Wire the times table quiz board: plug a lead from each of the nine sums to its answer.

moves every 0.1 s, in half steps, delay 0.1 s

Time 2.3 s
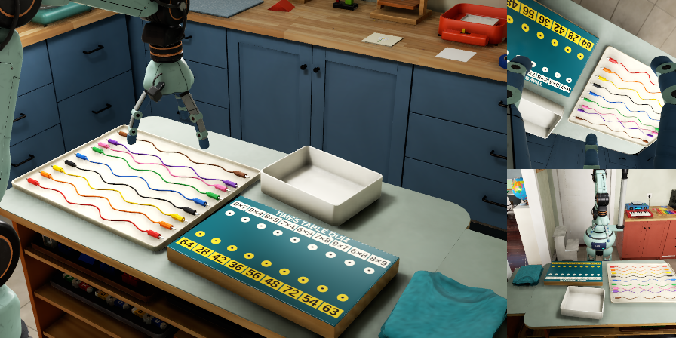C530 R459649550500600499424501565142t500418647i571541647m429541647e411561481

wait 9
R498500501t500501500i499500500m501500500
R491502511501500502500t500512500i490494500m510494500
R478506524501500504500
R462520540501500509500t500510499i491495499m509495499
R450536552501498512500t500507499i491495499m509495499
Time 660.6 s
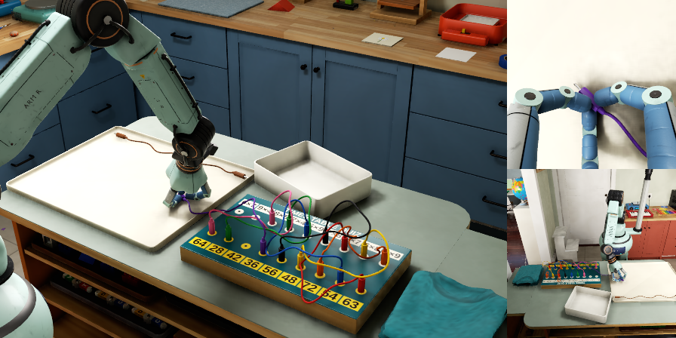C530 R454719600480587545535550421008t500491627i513505630m487504631e428590546

R500484500t500499502i488498492m512498491
R500482500i489499493m511499492
R500484500t500499501m511500493
R500492500t500499501i490500494m510500494
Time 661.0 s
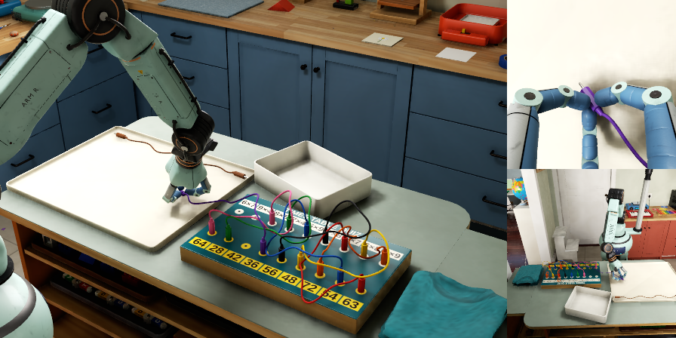C530 R454716600480587545535550421009t500489629i513505630m487504631e427588545

Rt500498501m510501494
hold
Rt500501499i494498496m507498496
Rt500503498i493496495m507496495
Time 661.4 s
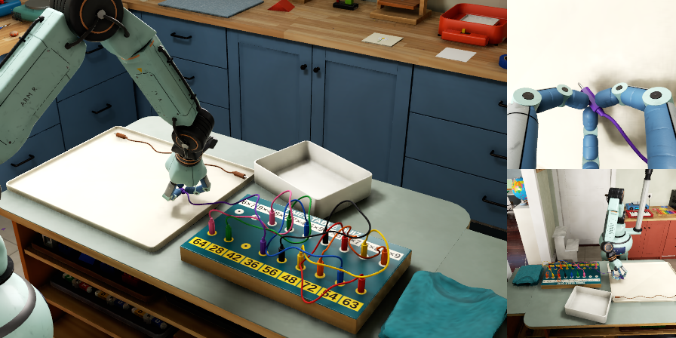C530 R454715600480587545535550421010t500488630i512506630m488506631e426587545

Rt500504497i492496494m508496494
Rt500503498
R500498500t500501500i491497494
R500490500498500496500m509497494
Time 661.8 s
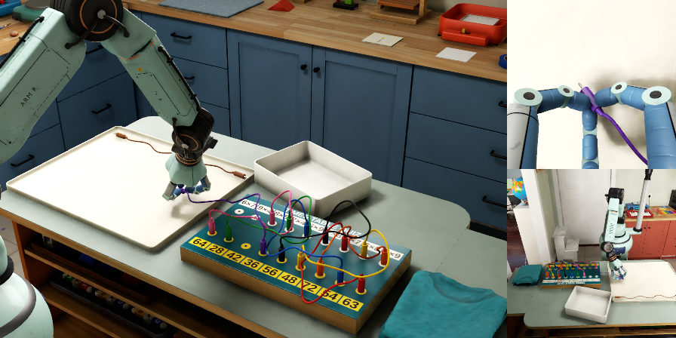C530 R454715600480587545535550421009t500490628i513505630m488505630e426587545

R502480499493498492500
R504462495484492484500
R509446491476488472500
R513438486470486466500
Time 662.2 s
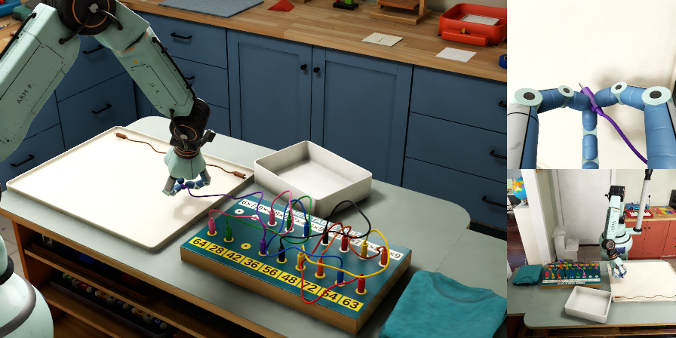C530 R455710600485591540541542419009t500490628i513505630m488505631e422583544

R519436481468484465500
R528440476462482464500t500500501
R534448470458480464500i491498494
R544464460452480462500
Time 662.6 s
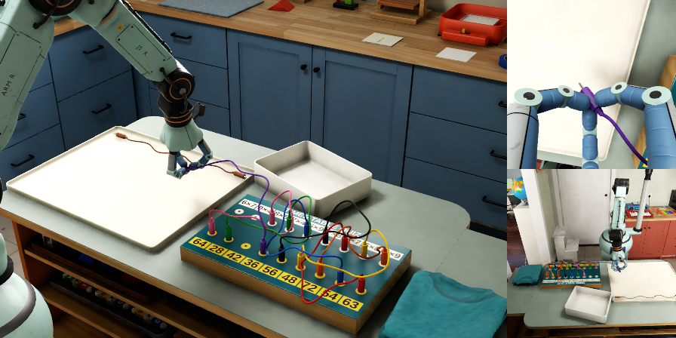C530 R460697595506598516558510419009t500489628i513505630m488505630e410574541

R555480450447478461500
R563502443442478461500m508497494
R567522439441480462500
R569534442448482467500i492498494
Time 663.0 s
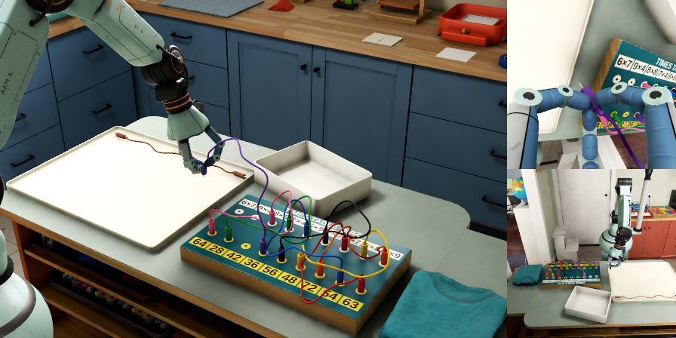C530 R472692584534592483566463434009t500489629i513505630m487504630e408575545

R569538447459486475500m508498494
R567534452473492483500i492498495
R562528459485496492500
R551520468m509498494
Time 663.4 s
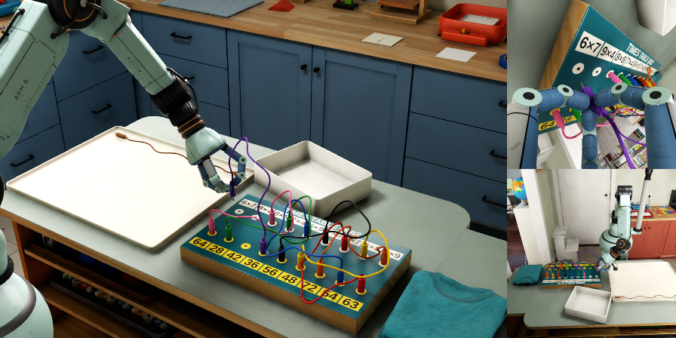C530 R490699571554575461561433458009t500489629i512505630m487504630e418586552

R539514475497500499500
R527508483
R518504490
R509502495
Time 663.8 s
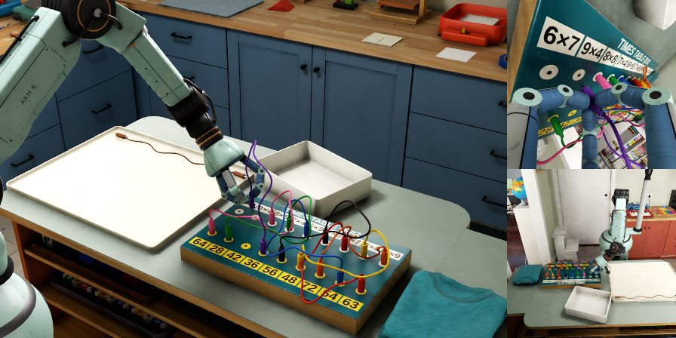C530 R497702566554574460561432459009t500489629i512506630m487504630e421589552

hold
R499500498
hold
hold
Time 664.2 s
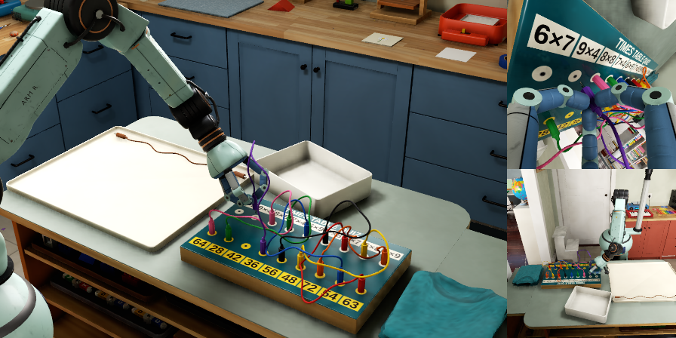C530 R498702565554574460561432459009t500489629i512506630m487504630e422589551

R501500502502500504500
R501502506505500513500i492497495
R502504508506502519500
R503504505
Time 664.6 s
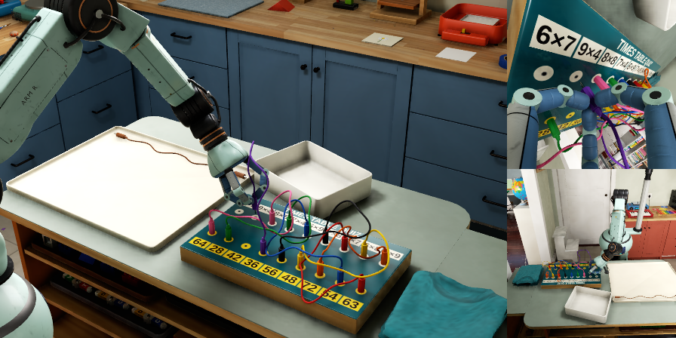C530 R498702566551577461564436458009t500489629i512505630m487504630e423589551

R501506502
R500506500
R500506500m508498494
R501504497
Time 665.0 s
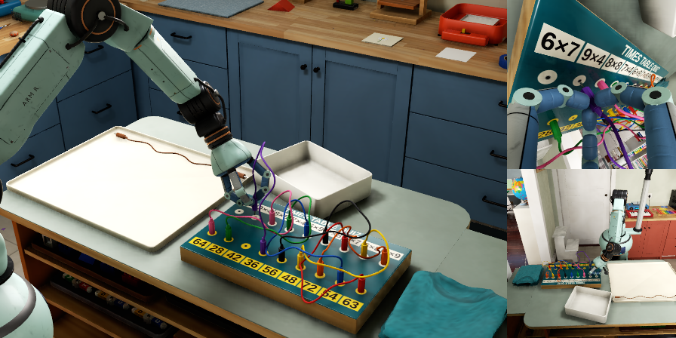C530 R498704567547580462567440457009t500489629i513505630m487504630e424589551

R501504497i493498495
R501504497
R500504500
R500504500
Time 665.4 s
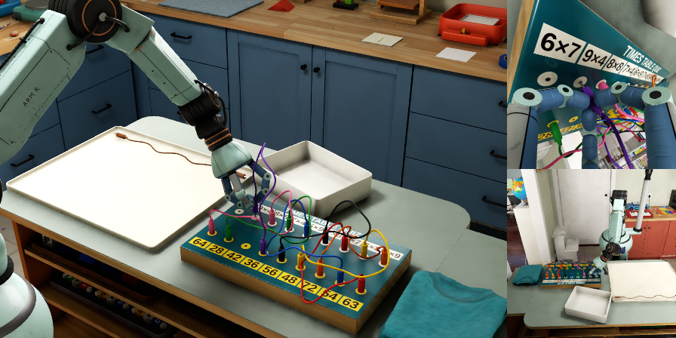C530 R499705566547580462567440457009t500489629i513505630m487504630e424590551

R500504500
R500504500
R500504500
Ri492498494
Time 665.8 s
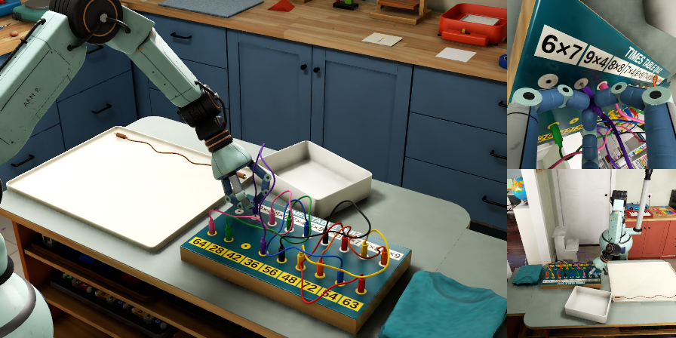C530 R499705566547580462567440457009t500489629i513505630m487504630e424590551

hold
Rm509498494
hold
R500500500502500504500
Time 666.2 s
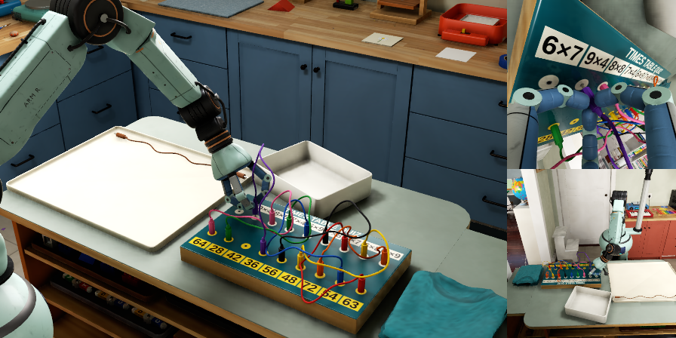C530 R499706566547580462567440457009t500489629i513505630m488504630e424591551

R500500500507500510500
R500500500513500516500i491497495
R498500501518500520500
R500500500520500524500
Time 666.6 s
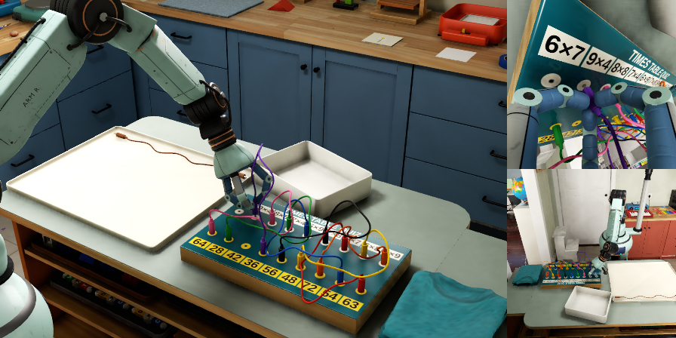C530 R498706566538587469573451452009t500489629i513505630m488504630e425589548

R500500500521500525500i492498495
R502500499522500524500t500501499i493498496m508498496
R502500499523502526500m507499496
R502500499521502527500t500500499i493499496
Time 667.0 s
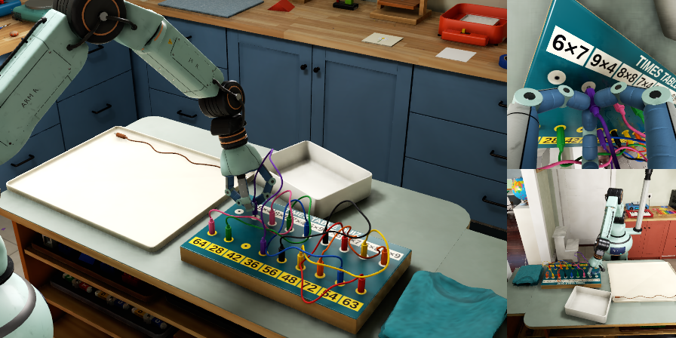C530 R498706566522596482579471446009t500490629i513505630m488504630e428587544

R502502499521500525500
R503502501519500522500
R503502501517500518500i493498496m507498496
R501502502515500515500t500502499i492498495m508497495
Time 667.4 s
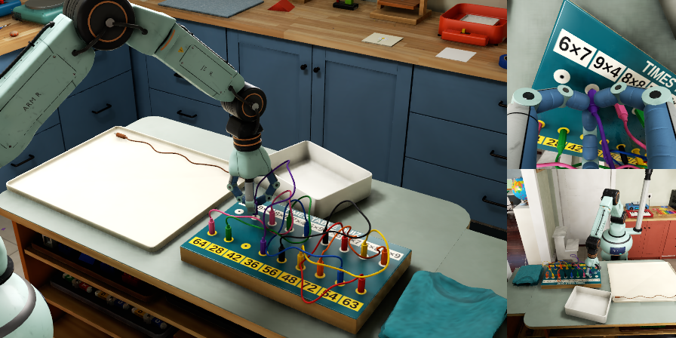C530 R498706567505600496582494443009t500489629i512505630m488505630e432589539

Rm509497495
R500502500502500504500m509497494
Ri492497495
Rm509496494
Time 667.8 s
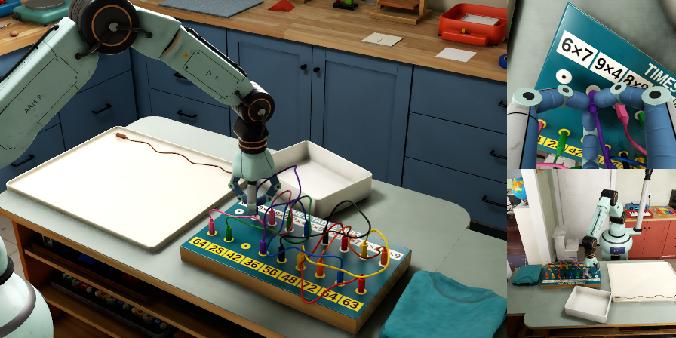C530 R498707567499600500582501443009t500489629i512505630m488505630e435590537

Ri492498495
hold
R501502497
hold
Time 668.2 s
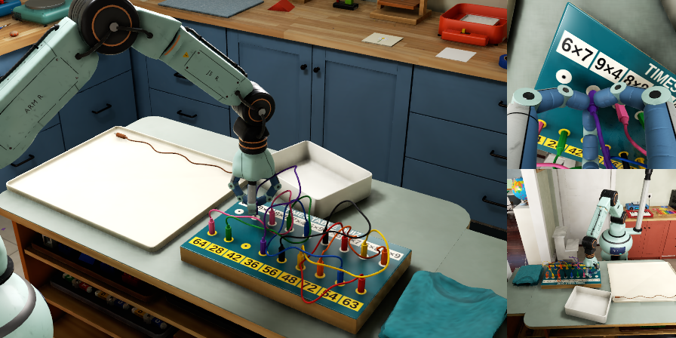C530 R498707567499600500582501443009t500489629i512504630m488505630e435590537

R503504496m508496494
hold
R501504497i492498496
hold
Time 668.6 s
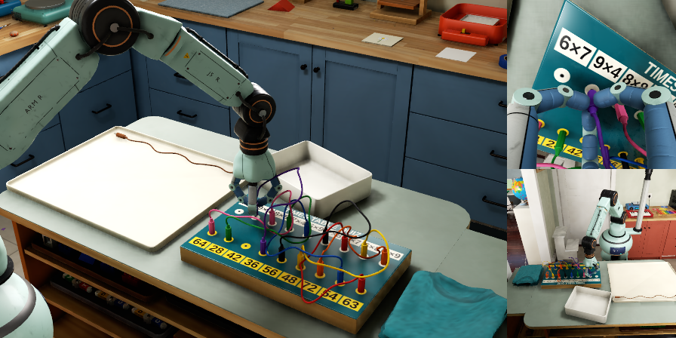C530 R498707566499600500582501443009t500489628i512504629m487504630e435590537

R500504500
hold
Ri493498496
hold
Rt500508495i486494490m516493488
Rt500512491i481491483m521490481
R500504500i480490483
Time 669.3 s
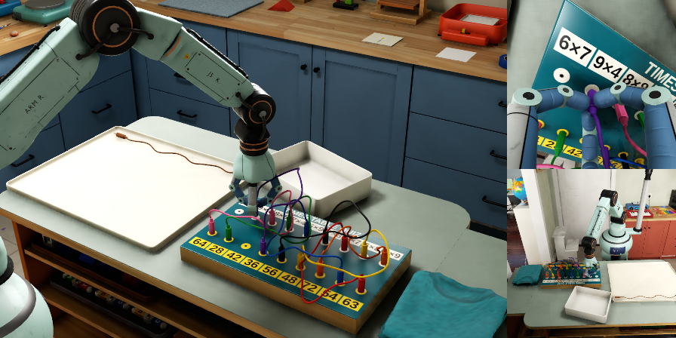C530 R498707566499600500582501443009t500489628i512505629m487504630e435590537

R500508500t500512491
R500512500m521489480
R500514500
R500516500
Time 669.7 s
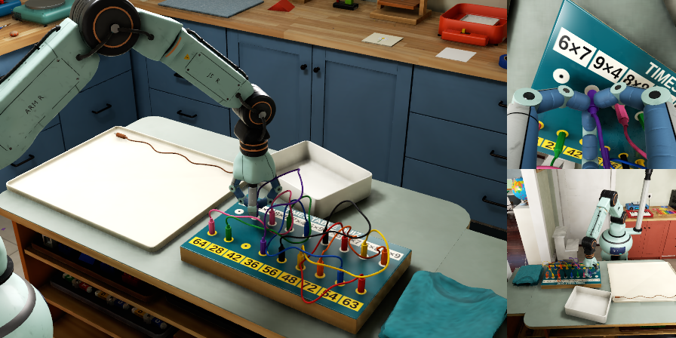C530 R498708566499600501582501443009t500489628i512505629m487504630e435591537

R500518500
R500518500
R500520500
R500522500i479490482m522490481
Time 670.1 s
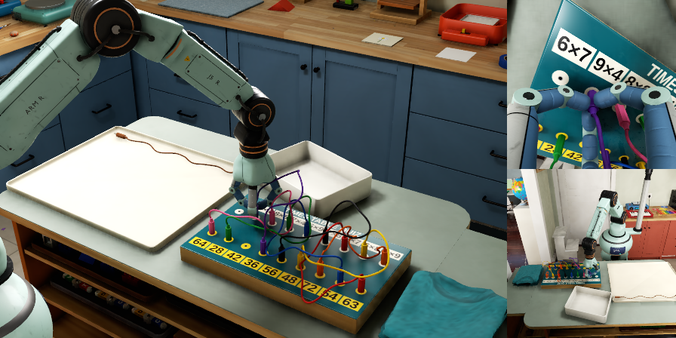C530 R498709566500600501582500443009t500489628i512505629m487504629e436591537

hold
hold
R499512498
R499504498
R499500498
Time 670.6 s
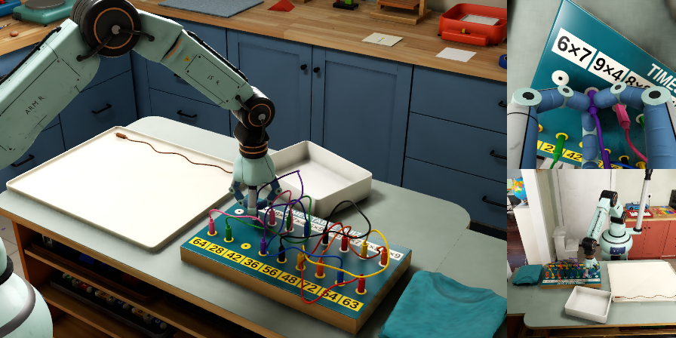C530 R498709566500600500582500443009t500489628i512505629m487504629e436591537

R499498498
hold
hold
hold
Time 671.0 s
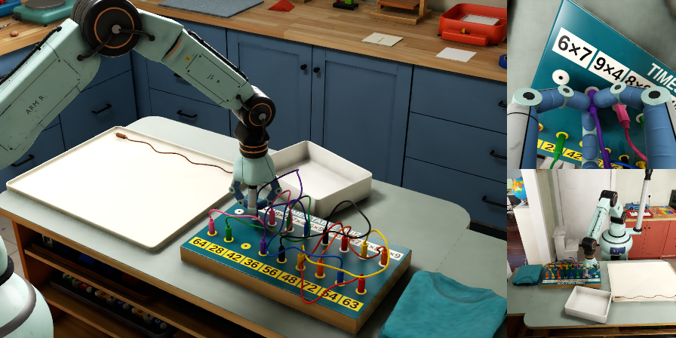C530 R498709566499600500582501443008t500489629i512504630m488504630e435591537

R500498500
R500496500
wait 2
R500500500t500506495i488495491m512494491
R501502502t500500499i499500500m501500500
Rt500498500i502501500m498501500
Rt500496500i504502500m496502500
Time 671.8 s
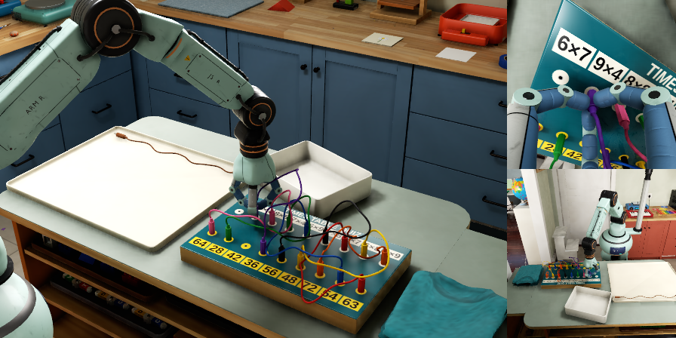C530 R498709566499600500582501443009t500489629i512504630m487504631e436591537

Rt500490502i508505501m493505501
R500502500t500490503i507505502m493506502
Ri504504502m496505502
Rt500497502i501503502
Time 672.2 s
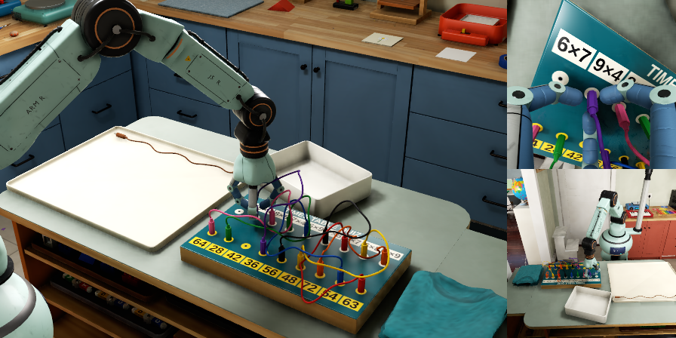C530 R498709566499600500582501443026t500479631i519509631m481509632e436591537

hold
R500498500
R500490500
R500478500
R500458500
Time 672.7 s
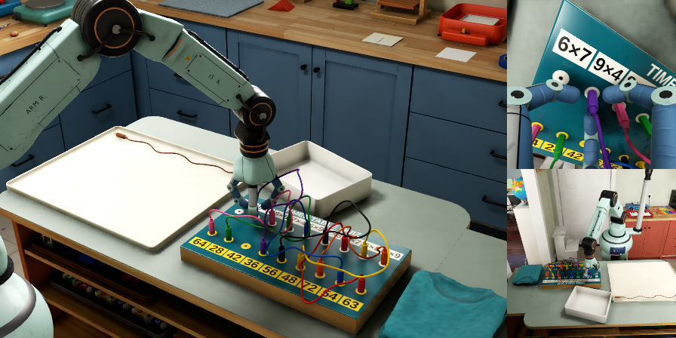C530 R498708566499600500582501443029t500477632i520511633m480511633e435591537

R500442500
R500424500
R500410500
R499402498
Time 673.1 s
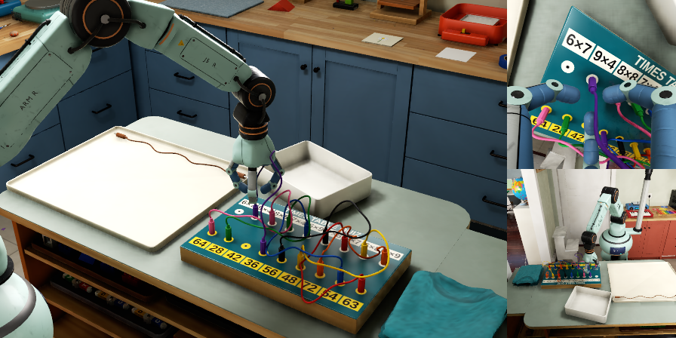C530 R498696566499600501582501443029t500477632i520511633m480511633e431585535

R499404498
R500402500
R499408503
R498428501
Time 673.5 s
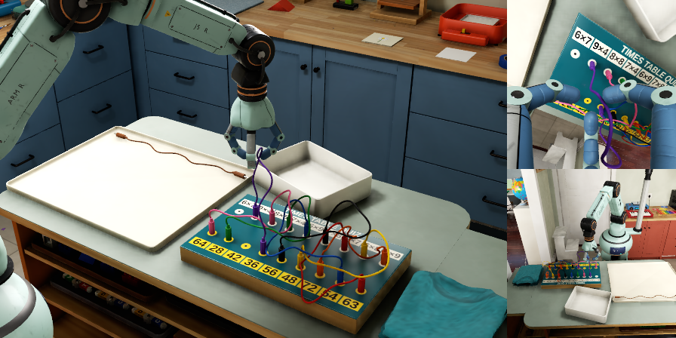C530 R498674566500600501582501443029t500477632i520511633m480511633e424578532

R500452500
R500478500
R501494502
hold
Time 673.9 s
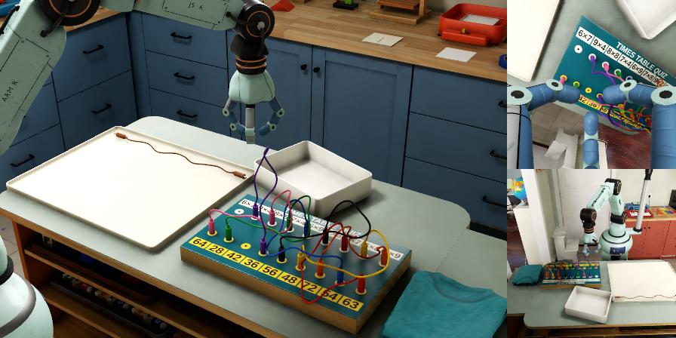C530 R498662566500600500582501443029t500477632i520511633m480511633e421575530

hold
hold
hold
hold
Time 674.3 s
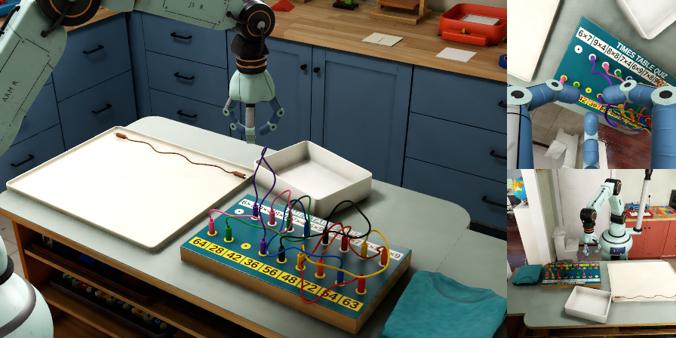C530 R498663566499600500582501443029t500477632i520511633m480511633e422575530

hold
R497500504500488500500t500496500i504502500m497503500
R495500507499474498500
R490500515499456498500m497502500
R484500520500438500500
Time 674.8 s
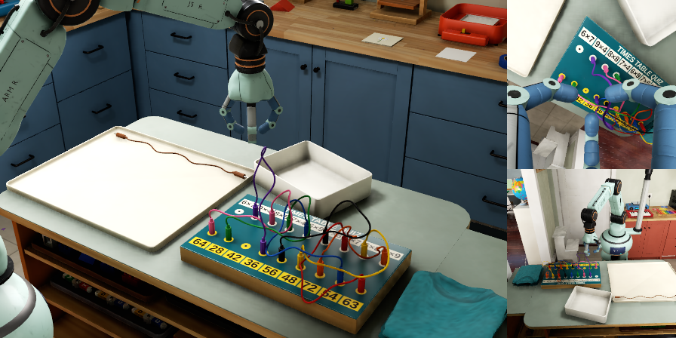C530 R497663567500600500589500455036t500474632i523513633m478513633e421575530

R482500526500424500500
R479500529502412499500
R478500530502406499500
R476498531499406498500
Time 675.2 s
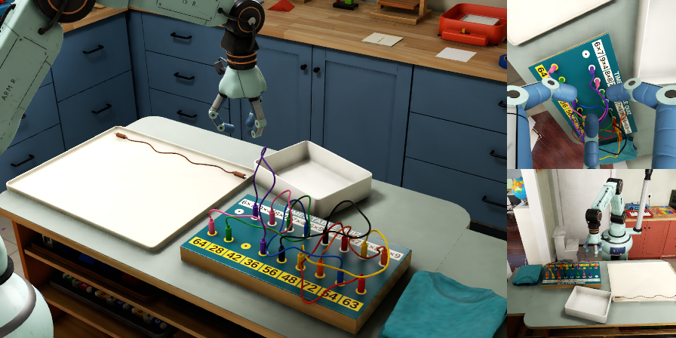C530 R493663573500600501599500514038t500473632i523513633m477514633e419575532

R477498533499404498500
R477500533500404500500
R478504535500406500500
R479510541500408500500
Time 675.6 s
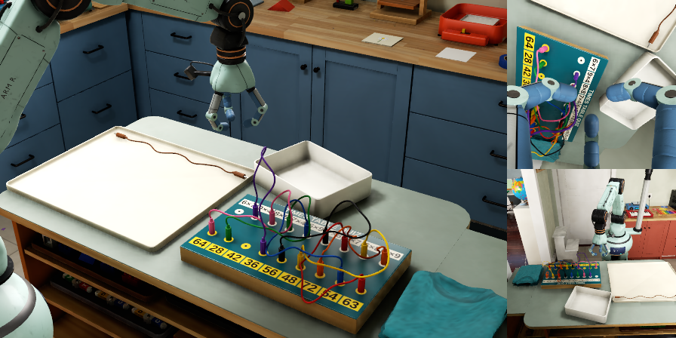C530 R488662581500600500564500577038t500473632i523513633m477514633e417574534

R480522556500408500500
R480536572500408500500
R480550586500410500500
R483560594502410499500
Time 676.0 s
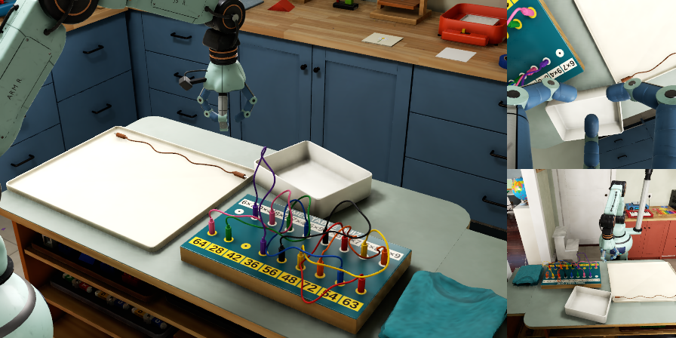C530 R483669594500600500499500600038t500473632i523513633m477514633e418578540

R484564597502410499500
R486568596502410499500
R489572588502412499500
R491574580502412499500
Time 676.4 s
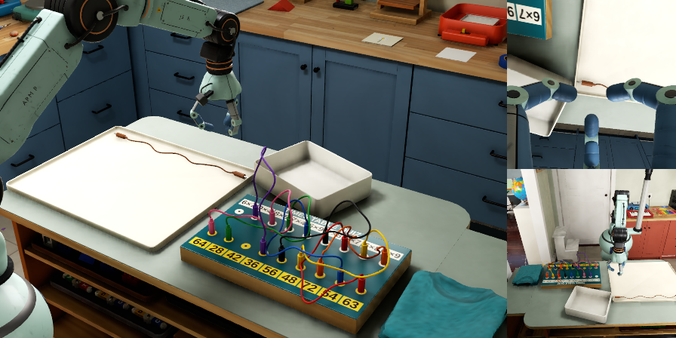C530 R479683615499600500436500577038t500473632i523513633m477514633e422590553

R497574565502416499500
R500578555502418499500
R502574542502434499500
R503572530502450499500
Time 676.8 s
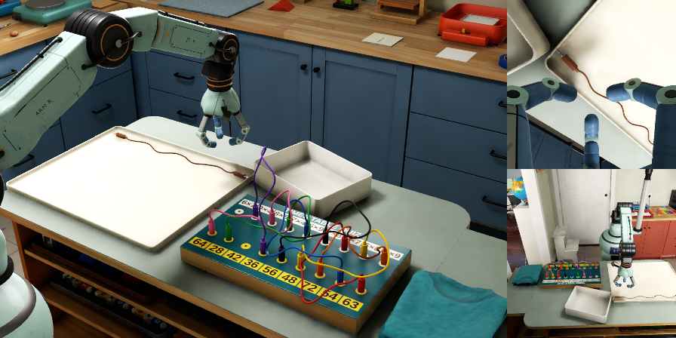C530 R478700629499600500403499525038t500473632i523513633m477514633e425607564

R504560516502470499500
R505548504502486499500
R503532501
R502520499
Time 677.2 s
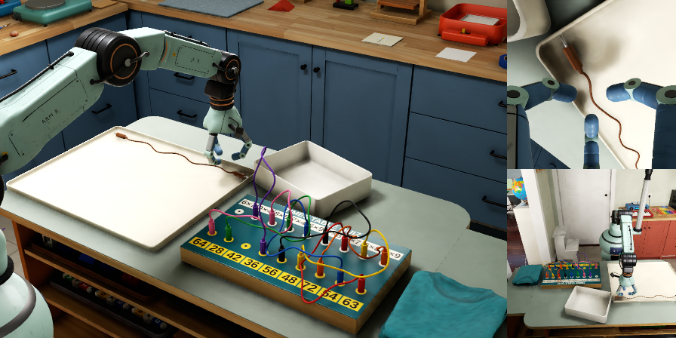C530 R479712632499600500400499505038t500473632i523513633m477514633e427618568

R502510499500500500500
hold
hold
hold
R505506497
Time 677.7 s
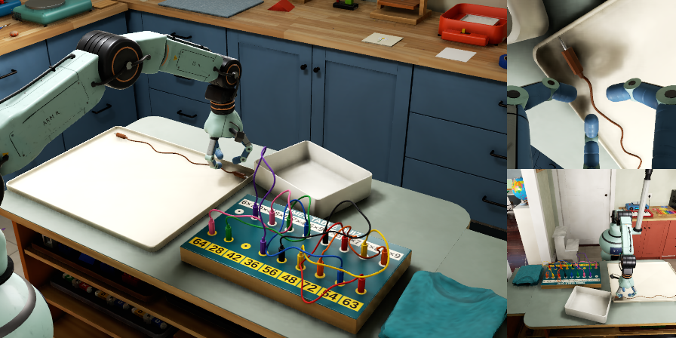C530 R479714632499600500400499505038t500473632i523513633m477514633e428619569

R513512495
R515518494499500498500
R513522495
R507520496
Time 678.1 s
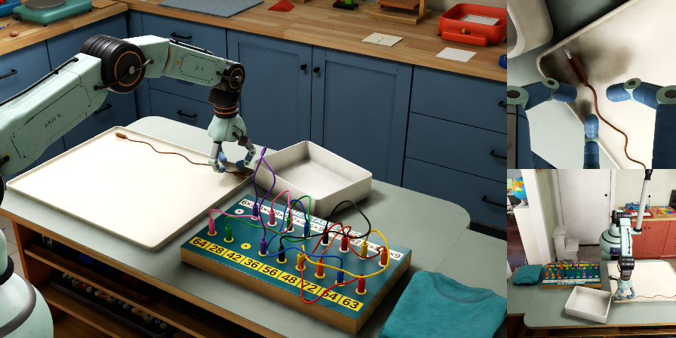C530 R482717631500600500400500505038t500473632i523513633m477514633e429621569

R502516499
R499508498
R495502496
R489500488
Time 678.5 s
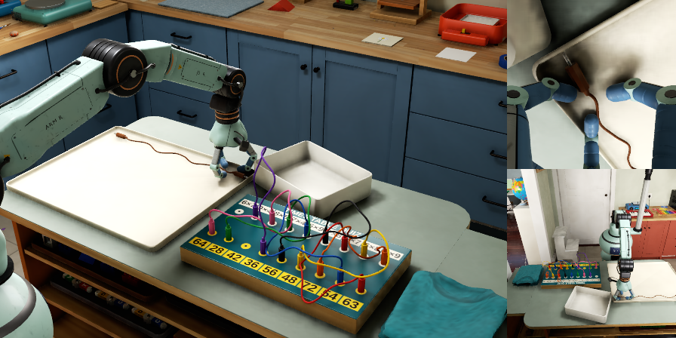C530 R482720630500600500400500505038t500473632i523513633m477514633e430623569

R482500480
R477500474
R476500472
R478500476
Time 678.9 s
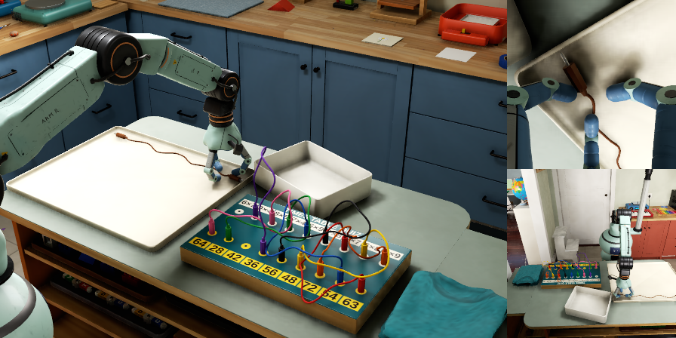C530 R478720626500600500400500505038t500473632i523513633m477514633e428616567

R480498479
R489496488
R498494496
R503488501
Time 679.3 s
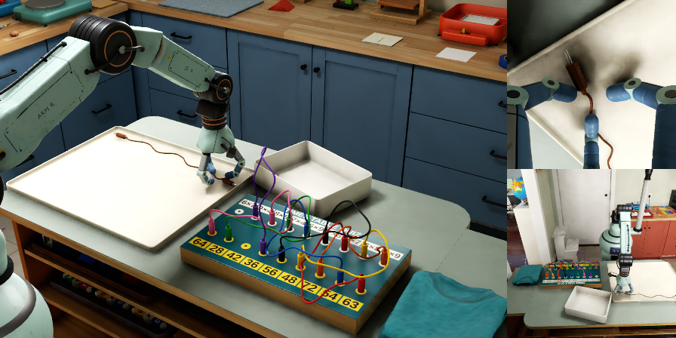C530 R475720622500600500400500505038t500473632i523513633m477514633e426610565

R504482503500502500500t500507500i495497500m504497500
R503484501499506494500
R504488495497512486500m504497500
R509492488492524473500t500500499i497498498m503499498
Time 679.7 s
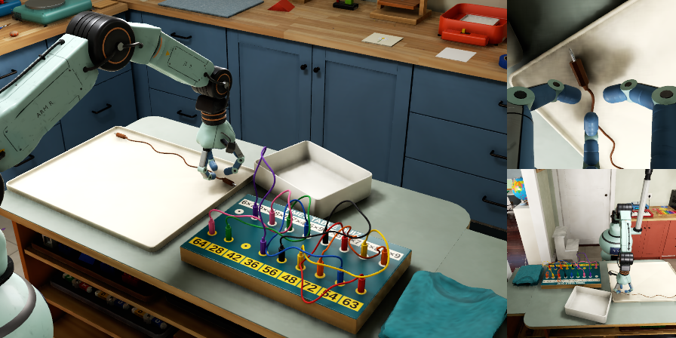C530 R476716622504600499400504508028t500479632i520511633m480511633e426608565

R515496481486536462500t500505497i490494494m510495494
R516498480485542456500t500500499i496498498m504498498
R517502482487542455500t500505497i491495495m509495495
R516502487488534461500t500498502i504503503m497502503
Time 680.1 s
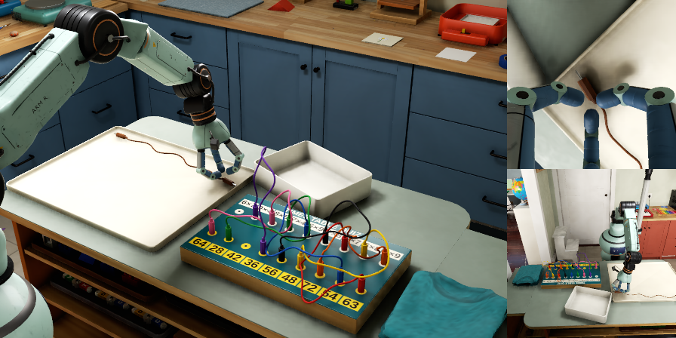C530 R480715618530594486411533533017t500482631i513507629m486508629e420605567

R512502489490526469500
R508500493495514482500
hold
hold
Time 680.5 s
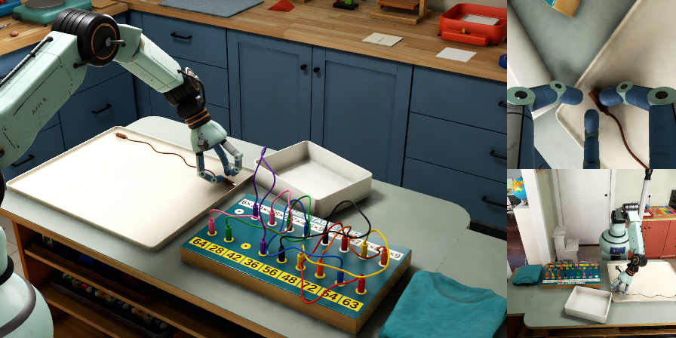C530 R482715616544587476425550543022t500480632i516510632m484510632e418608571

Rm499500501
R500500500500504500500
R500500504498516501500
R501502511498528501500
R500504509500534500500
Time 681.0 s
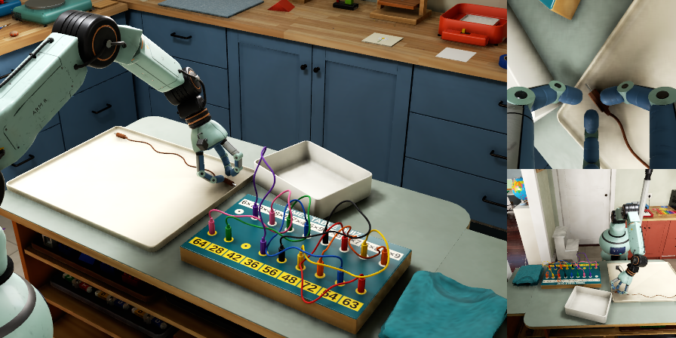C530 R482715616542586473427550547024t500480632i517510632m483510633e418610572

R500506504500534500500
R500508500500522500500
R502512499
R500512500
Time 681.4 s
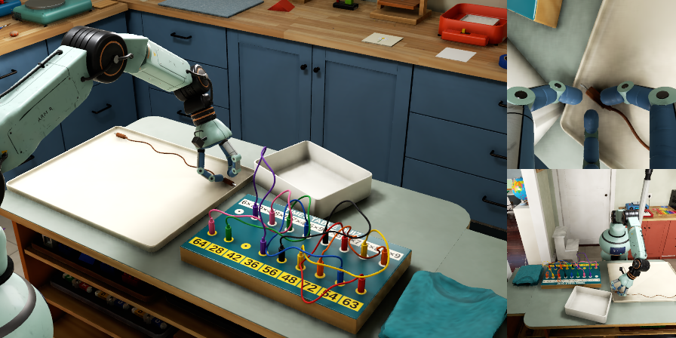C530 R482716617535586464440550562024t500480632i517510632m483510633e420619574

R500510500
R500508500
R500508500
R500506500
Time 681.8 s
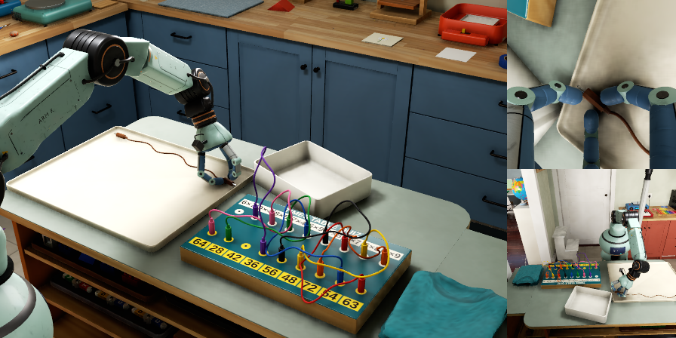C530 R482719617535586464440550562024t500480632i517510632m483510633e420620575

R501506502
R500508500
R500500500
Rm499502501
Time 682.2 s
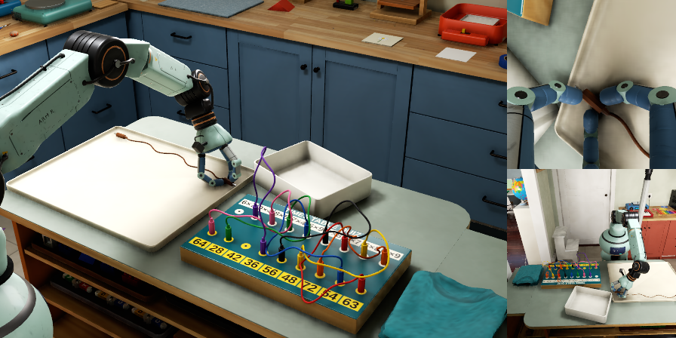C530 R482720617535586464440550562023t500480632i517509632m483509632e420621575

hold
hold
hold
hold
Rt500501500i500500501m501500500
